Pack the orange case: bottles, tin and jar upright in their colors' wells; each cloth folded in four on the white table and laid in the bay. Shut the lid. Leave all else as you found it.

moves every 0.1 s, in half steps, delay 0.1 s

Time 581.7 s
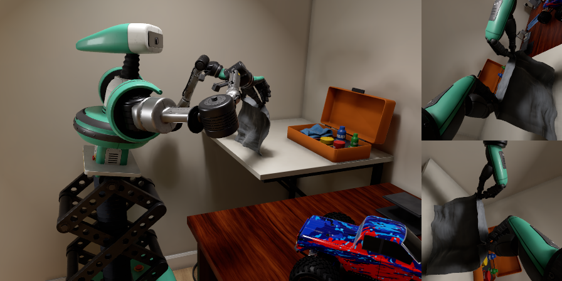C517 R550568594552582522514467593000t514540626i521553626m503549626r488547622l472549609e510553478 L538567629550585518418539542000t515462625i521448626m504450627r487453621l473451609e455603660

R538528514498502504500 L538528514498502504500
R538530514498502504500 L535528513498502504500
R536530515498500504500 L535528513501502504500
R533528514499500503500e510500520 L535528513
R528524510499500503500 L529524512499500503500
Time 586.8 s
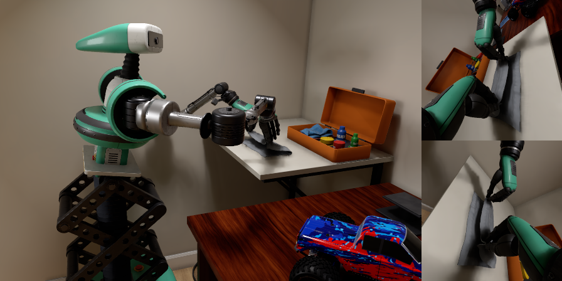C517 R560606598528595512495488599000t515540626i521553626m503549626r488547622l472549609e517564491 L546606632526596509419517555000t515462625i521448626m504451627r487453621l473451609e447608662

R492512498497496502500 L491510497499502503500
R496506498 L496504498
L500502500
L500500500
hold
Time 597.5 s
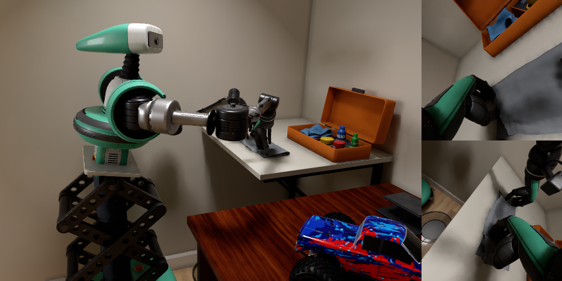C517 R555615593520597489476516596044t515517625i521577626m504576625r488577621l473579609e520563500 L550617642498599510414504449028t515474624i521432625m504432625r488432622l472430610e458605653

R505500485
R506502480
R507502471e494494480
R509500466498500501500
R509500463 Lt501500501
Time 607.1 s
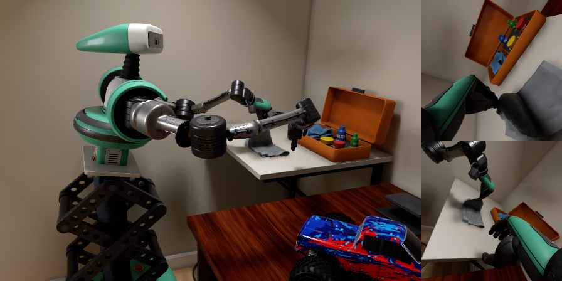C517 R575593550502594535508465593044t515517625i521577626m504576625r488577621l473579609e503564469 L560594616512586549406526477000t514457625i521445627m504452626r487453622l472451609e474588641

L520518446521514503500e516478470
L519526449520514501500e517468479
L520534451520514501500e517464479
L517540453519512504500e516468473
L517542453517510503500e513470465
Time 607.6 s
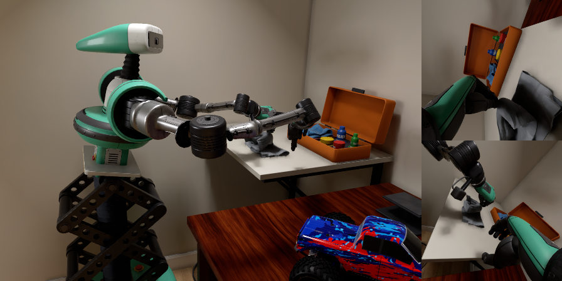C517 R575593550502594535508465593044t515517625i521577626m504576625r488577621l473579609e503565469 L565600604516576563404527492000t514457625i521445627m504452626r487453622l472451609e478582635

L516544456515510505500e511478459
L516544459515508505500e504492452
L512538463512506504500
L509528470508506502500
L506520480504504502500
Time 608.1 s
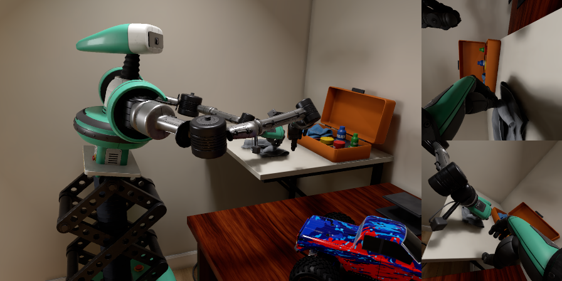C517 R575593550502594535508465593044t515517625i521577626m504576625r488577621l473579609e503564469 L570612592518566573403522504000t514456625i522445627m504452626r487453622l472451609e480579621

L504512488503502501500
hold
hold
L500500500
hold
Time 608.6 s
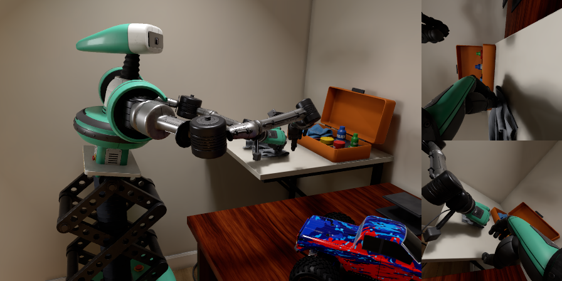C517 R575593550502594535508465593044t515517625i521577626m504576625r488577621l473579609e503564469 L571614590519565574403522506000t514456625i522445627m504452626r487453622l472451609e480579618

hold
L500498500t501494498i499505498m500498499r499495500l499495501
Lt501508500i500493500m499485502r499485501l498487501
L500496500t501514500i500486500m500483500r499481500l499481501
L501494497499500503500t502518499i500487499r500487500l500486500
L501494497t500515498i500490498m500491498r501491499l501491500
L501494497t500508499i500496499r501495500l502494499
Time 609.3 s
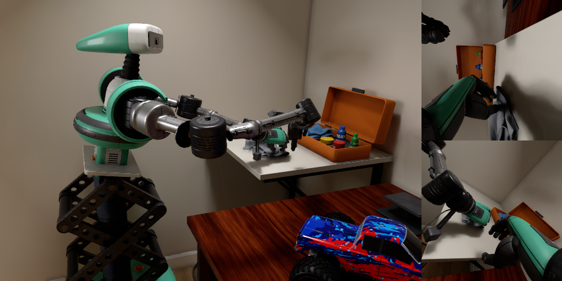C517 R575593550502594535508465593044t515517625i521577626m504576625r488577621l473579609e503564469 L571614590518565574402521506022t515470625i521433626m504435626r487435622l471433610e480579618

hold
Lr500498500
L500498500
hold
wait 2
L497488499497502499500
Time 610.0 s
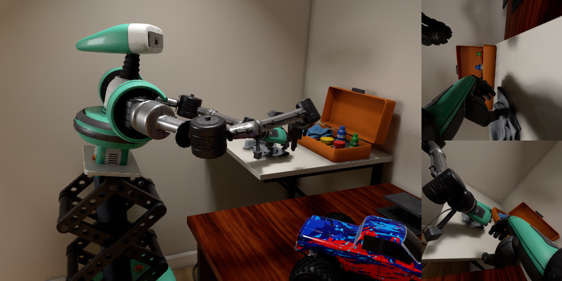C517 R575593550502594535508465593044t515517625i521577626m504576625r488577621l473579609e503564469 L571613590518565574402521506030t515476624i521430625m504431625r487430622l473428609e480578617

L497474502
L497462507494502499500
L494456509490504499500e506474534
L491452515482506498500e505466559
L486454526475508498500e498466578
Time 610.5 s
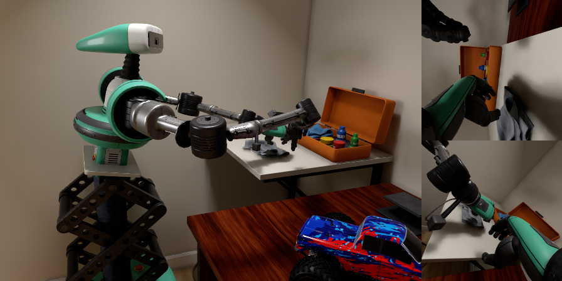C517 R575593550502594535508465593044t515517625i521577626m504576625r488577621l473579609e503565469 L570605590521569569403522508030t515476624i521430625m504431625r487430622l473428609e481573626

L480460539471510500500e489474593
L477464549469510501500e480486597
L473472558468510499500e469504602
L471476565470510498500
L472484564474510500500
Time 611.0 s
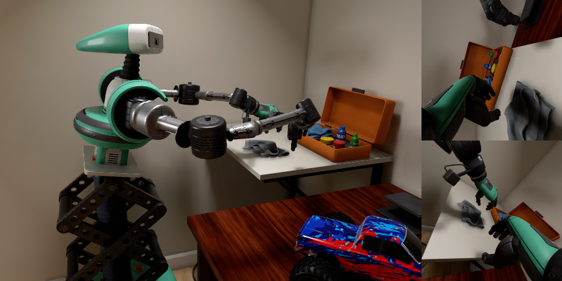C517 R575593550502594535508465593044t515517625i521577626m504576625r488577621l473579609e503565469 L565597600527584548404525510030t515476624i521430625m504431625r487430622l473428609e477570647

L476492554479508501500e459526565
L482496538486504500500
L489498524493502500500
L495498510
L498500504498500501500
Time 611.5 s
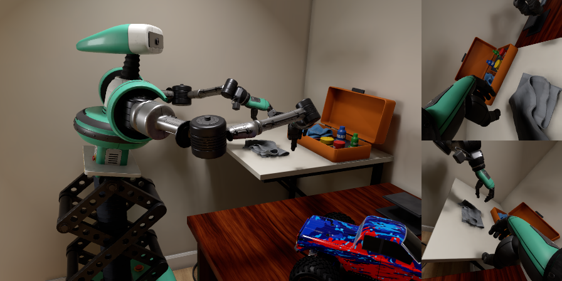C517 R575593550502594535508465593044t515517625i521577626m504576625r488577621l473579609e503565469 L560594612530590532405527512030t515476624i521430625m504431625r487430622l473428609e467575663

hold
hold
L500500500e500516493
L500502500e498544482
Le499564472
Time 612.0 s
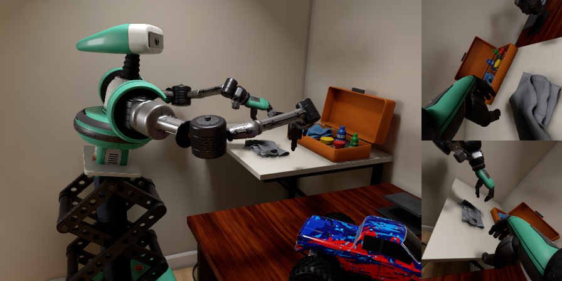C517 R575593550502594535508465593044t515517625i521577626m504576625r488577621l473579609e503564469 L560594612529591531404527512030t515476624i521430625m504431625r487430622l473428609e467579662

Le499570465
L500502500e496568457
Le494564451
L497502499e494560447
L497504499501500502500e495542460
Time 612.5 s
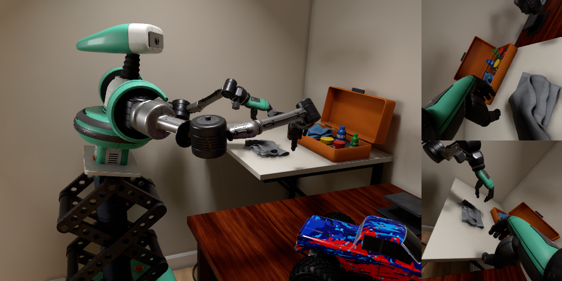C517 R575593550502594535508465593044t515517625i521577626m504576625r488577621l473579609e503564469 L560594612530590531405527511030t515476624i521430625m504431625r487430622l473428609e466597650

Le498516482
hold
hold
L493500500499498498500t500502500i500498500m500497500r500498500l500498500
L487502499497494495500t500507500i500493500m500492500r500492500l500493500e494502513
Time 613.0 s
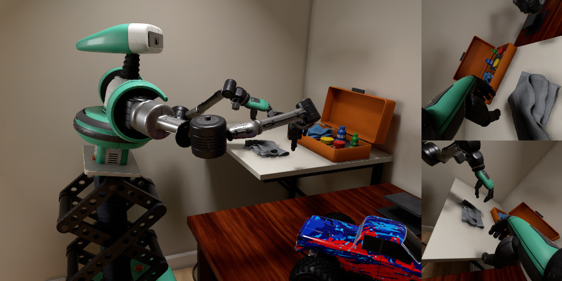C517 R575593550502594535508465593044t515517625i521577626m504576625r488577621l473579609e503564469 L560595612529591531404527511030t515476624i521430625m504431625r487430622l473428609e466599648

L482508498496492493500t500513500i500488500m500487500r500488500l500490500e490502518
L477512498493490493500t500511500r500490500e485508517
L469518496492486491500l500495500e478520510
L465526497490482488500l500497500e474532505
L467530493487482487500e471536500
